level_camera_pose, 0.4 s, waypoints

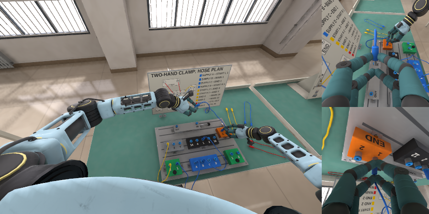R 455 688 308, -37 80 47, -77 1 -63, 0, tips 19 -2 130, 19 6 133, -19 4 132, -19 -5 131. L 180 487 352, 78 60 19, 23 0 -97, 6, tips 19 11 130, 19 -11 130, -19 -5 130, -19 5 130. Base. Camera 766, 0 80 59, 100 0 0
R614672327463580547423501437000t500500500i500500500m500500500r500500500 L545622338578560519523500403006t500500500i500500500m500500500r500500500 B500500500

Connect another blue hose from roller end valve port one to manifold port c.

R614675326464582545423500437000t500530477i500453453m500455454r500544457 L546622338578560519523500403000t500486494i500529482m500524484r500477484
